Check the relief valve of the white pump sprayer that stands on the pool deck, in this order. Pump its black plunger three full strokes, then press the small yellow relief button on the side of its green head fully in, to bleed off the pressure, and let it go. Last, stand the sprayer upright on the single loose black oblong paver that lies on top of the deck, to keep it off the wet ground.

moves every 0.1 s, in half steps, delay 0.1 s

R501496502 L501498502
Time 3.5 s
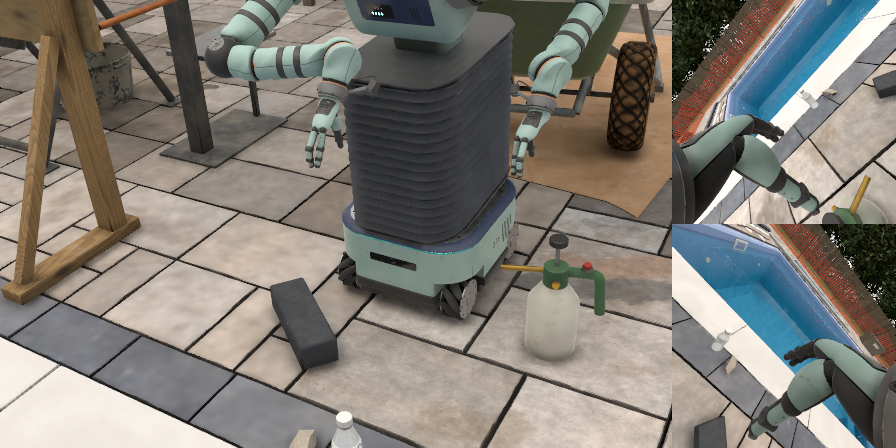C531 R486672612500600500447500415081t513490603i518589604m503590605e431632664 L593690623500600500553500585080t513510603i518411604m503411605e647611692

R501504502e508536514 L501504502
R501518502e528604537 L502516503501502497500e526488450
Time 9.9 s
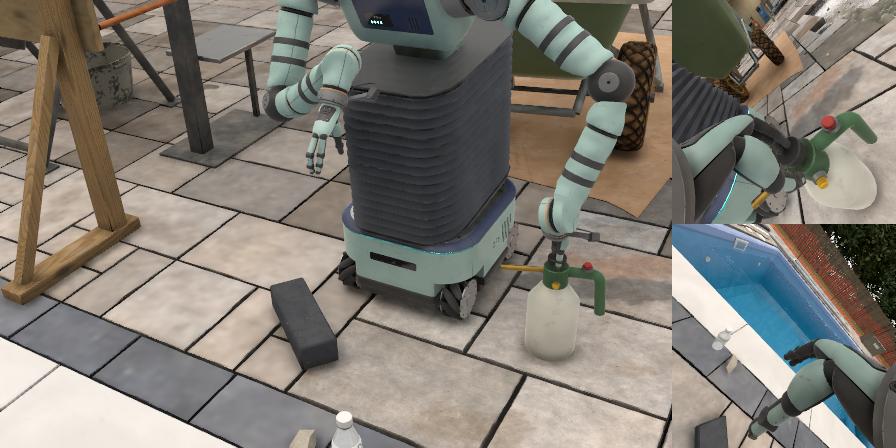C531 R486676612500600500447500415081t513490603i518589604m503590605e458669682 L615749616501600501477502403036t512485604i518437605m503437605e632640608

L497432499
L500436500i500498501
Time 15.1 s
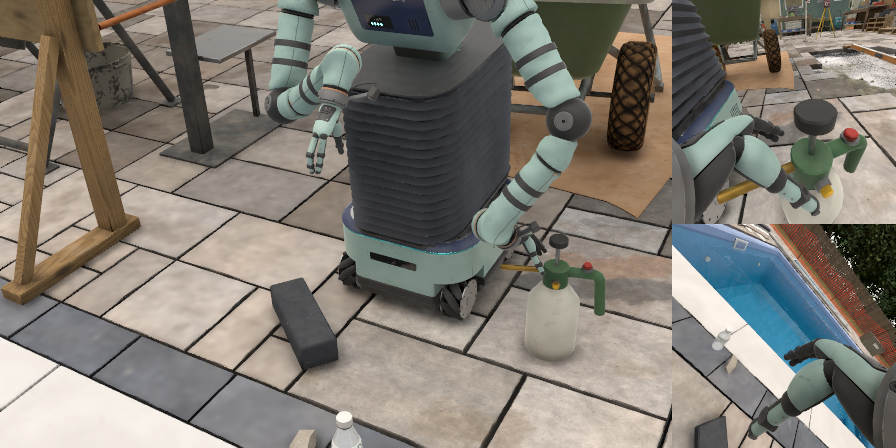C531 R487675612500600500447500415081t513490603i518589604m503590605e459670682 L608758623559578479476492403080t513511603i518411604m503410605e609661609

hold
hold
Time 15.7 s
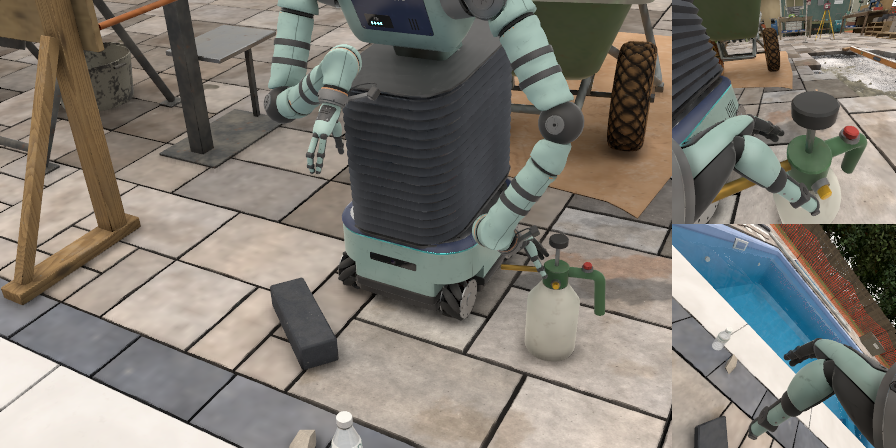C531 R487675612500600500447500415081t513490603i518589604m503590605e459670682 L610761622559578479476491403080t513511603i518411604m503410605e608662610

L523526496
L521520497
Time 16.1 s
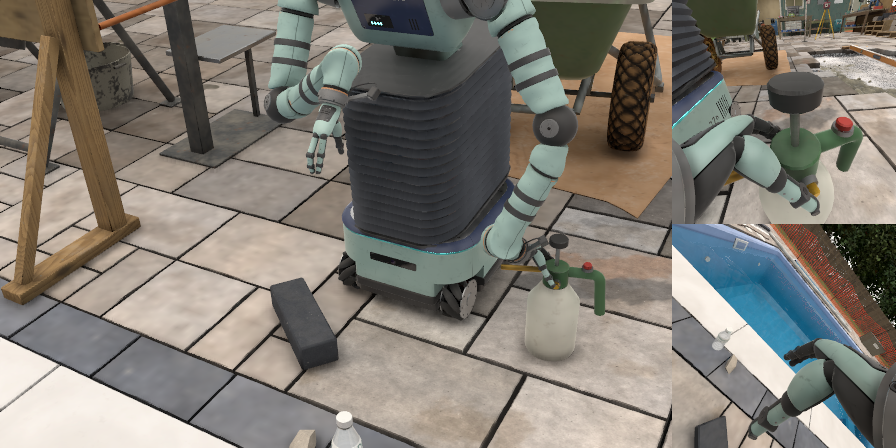C531 R487675612500600500447500415081t513490603i518589604m503590605e459670682 L614766621559578479477491403080t513511603i518411604m504410605e605665613

hold
hold
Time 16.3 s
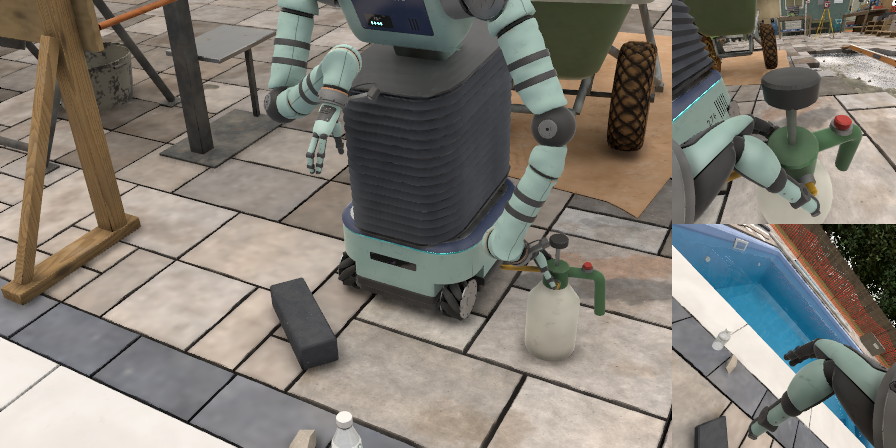C531 R487675612500600500447500415081t513490603i518589604m503590605e459670682 L614767621559578478476491403080t513511603i518411604m504410605e605665613

Li500506501m500503500
Li500508501m500505500
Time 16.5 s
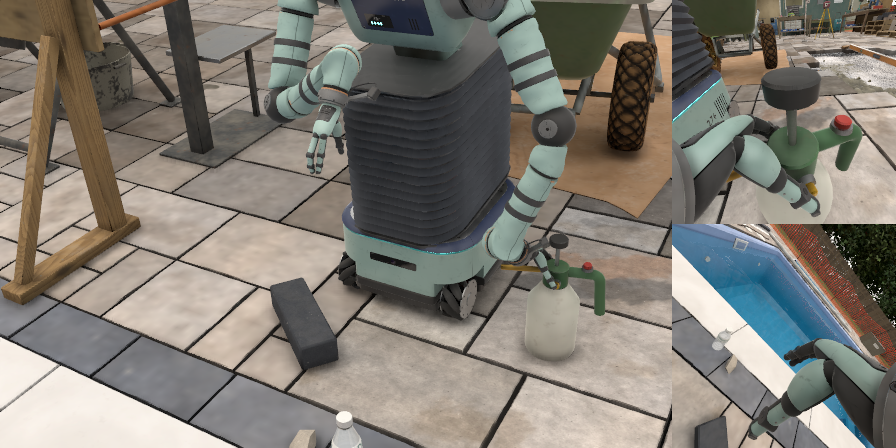C531 R487676612500600500447500415081t513490603i518589604m503590605e459670682 L614767621559578478476491403080t513511603i518412605m504410605e605665613

Li500507501m500505500
Li500505500m500505500
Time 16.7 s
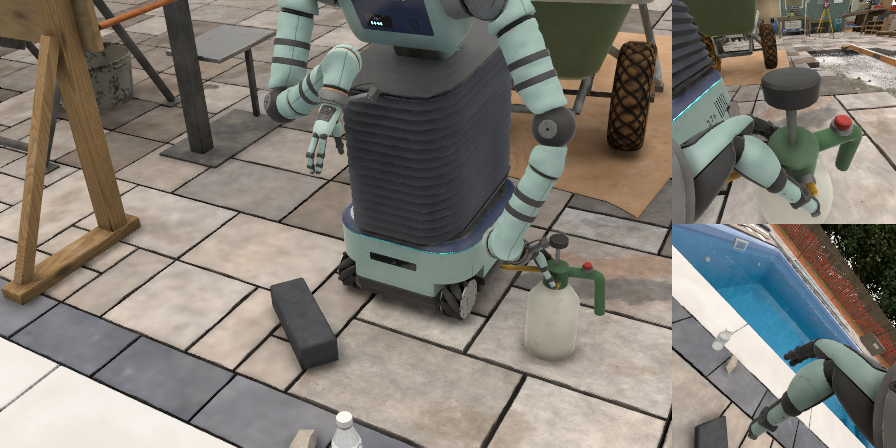C531 R487676612500600500447500415081t513490603i518589604m503590605e459670682 L614767621559578478476491403080t513511603i518419605m504414605e605665613

Li500505500m500505500
Lm500505500
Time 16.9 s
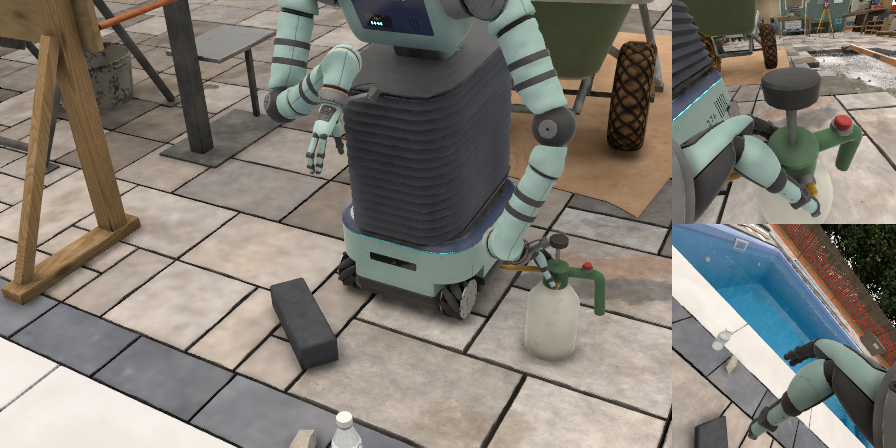C531 R487676612500600500447500415081t513490603i518589604m503590605e459670682 L614767621559578478476491403080t513512603i518421605m504417605e605665613

Li500505500m500505500
Li500505500m500505500
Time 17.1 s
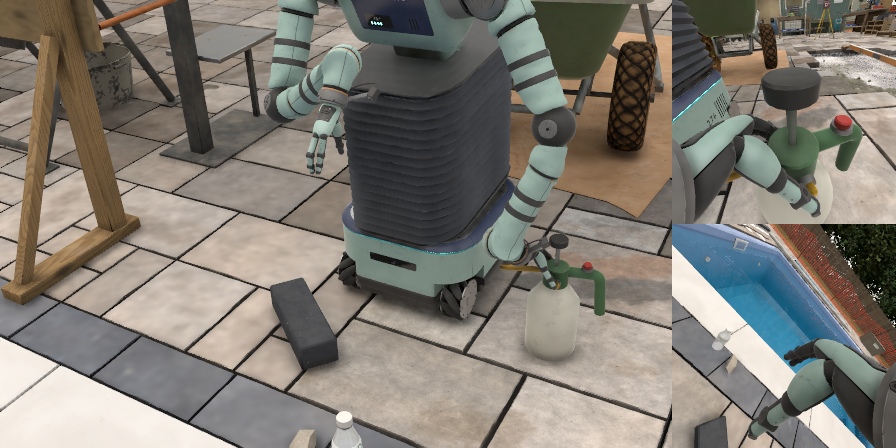C531 R487676612500600500447500415081t513490603i518589604m503590605e459670682 L614767621559578478476491403077t513512603i518424605m504420605e605665613

Li500505500m500505500
Li500499500m500505500
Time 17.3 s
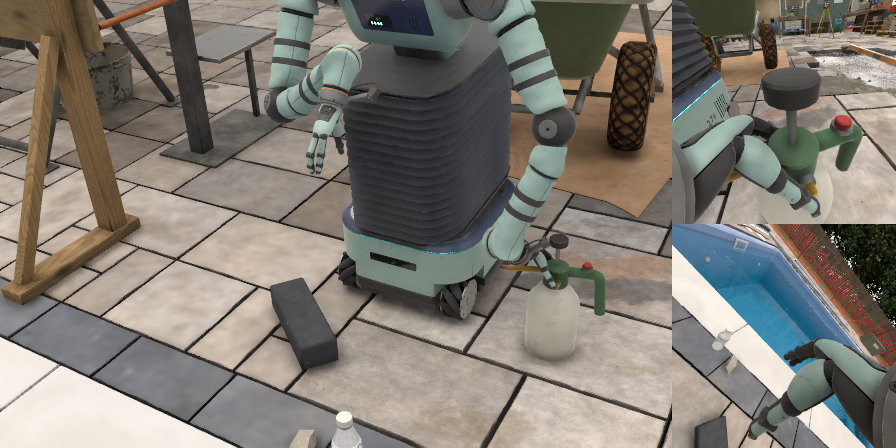C531 R487676612500600500447500415081t513490603i518589604m503590605e459670682 L614767621559578478476491403075t513512603i518425605m504423605e605665614

Lm500505500
Lm500505500
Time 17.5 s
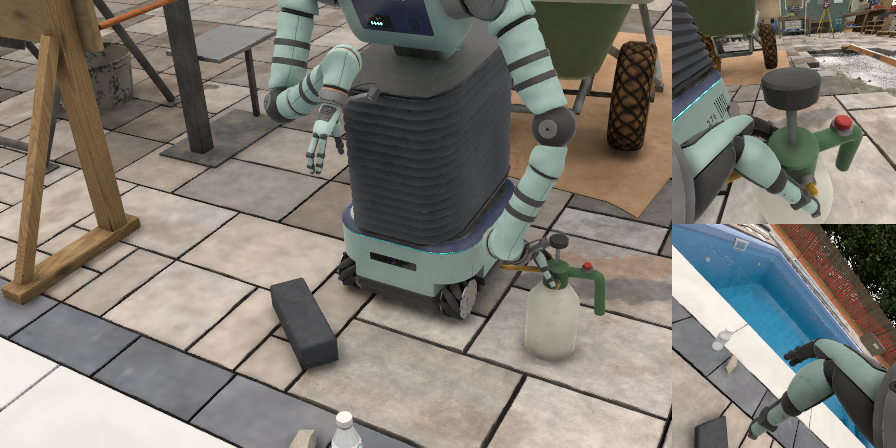C531 R487676612500600500447500415081t513490603i518589604m503590605e459670682 L614767621559578478476491403075t513512603i518424605m504425605e605665614

Lt500493502i500505500m500502500
Lt500477504i499515499m500507499
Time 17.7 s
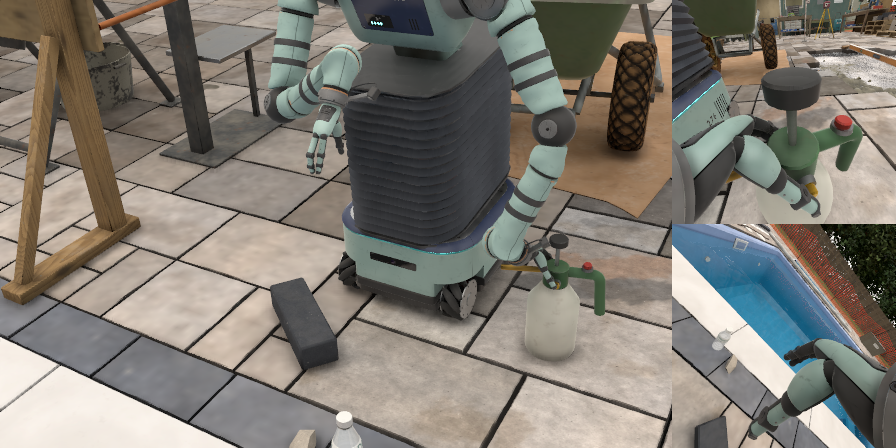C531 R487676612500600500447500415081t513490603i518589604m503590605e459670682 L614767621559578478476491403074t513511603i518424605m504426605e605665614

Lt501461503i499524498m500512498
Lt501457501i499526497m500514498
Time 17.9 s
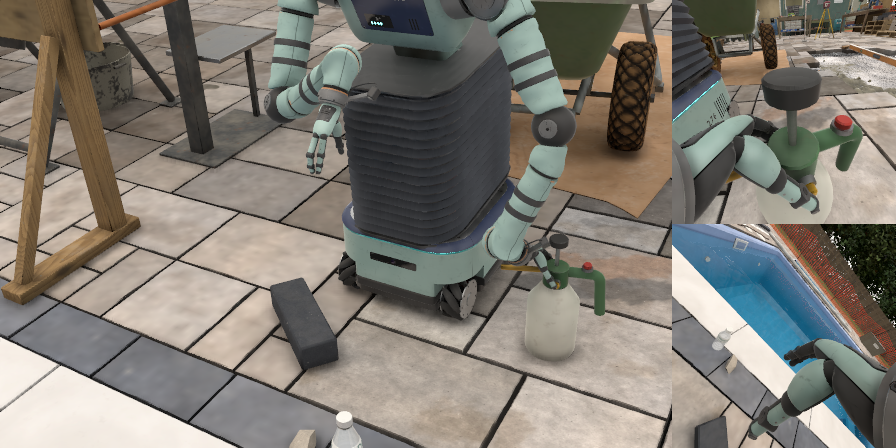C531 R487676612500600500447500415081t513490603i518589604m503590605e459670682 L614767621559578478476491403067t513506604i518426605m504427605e605665614

Lt501457499i499529495m500517497
L501498502t501460499m500518497
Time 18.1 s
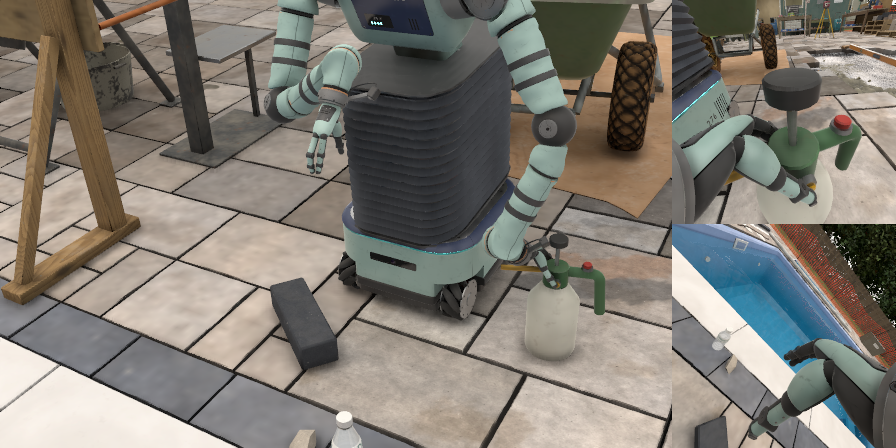C531 R487676612500600500447500415081t513490603i518589604m503590605e459670682 L614767621559578478476491403065t513504605i518426605m503427605e605665614

Li499530494
hold
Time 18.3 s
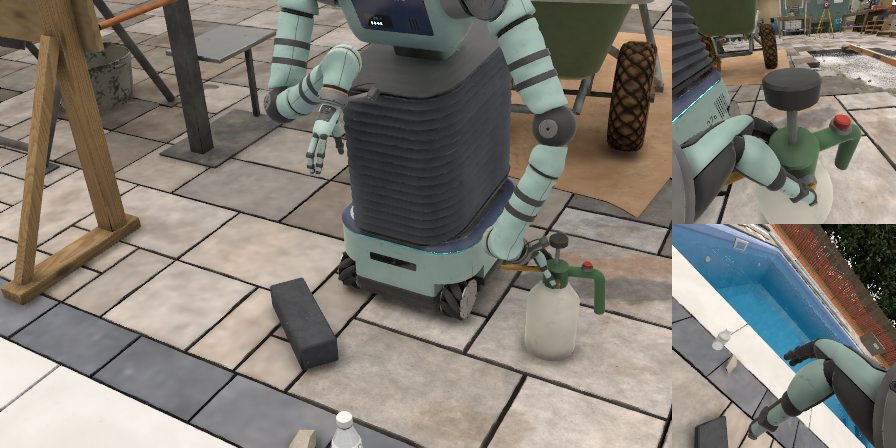C531 R487676612500600500447500415081t513490603i518589604m503590605e459670682 L614767622559578478476491403064t514504605i518427605m503428605e606665614

hold
hold
